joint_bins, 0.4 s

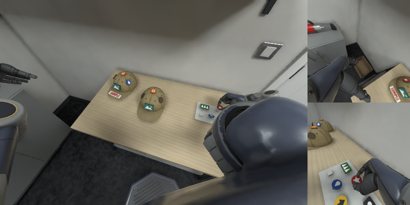R joints 94 50 -38 39 75 -86 -54, 294 -625 64, 10 47 -88, 98 -21 1, 11, tips 15 28 124, 15 63 125, 6 43 68, -10 41 61, -22 40 55. L joints 5 88 55 21 -32 -76 26, 758 268 316, 7 -64 -77, -79 -51 35, 96, tips 15 12 123, 21 -106 124, 4 -106 125, -13 -107 122, -28 -104 102. Torso joints 642. Base. Head -28 53. Camera 100 -37 695, 53 -28 -80, -47 -88 0

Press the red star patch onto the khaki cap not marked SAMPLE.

129 128 128 130 128 127 130 0 128 128 128 128 128 128 128 128 128 128 128 128 128 128 128 128 128 128 128 128 128 128 255 128 128 128 128 128 128 128 128 128 128 128 128 128 128 128 128 128 128 128 128 128
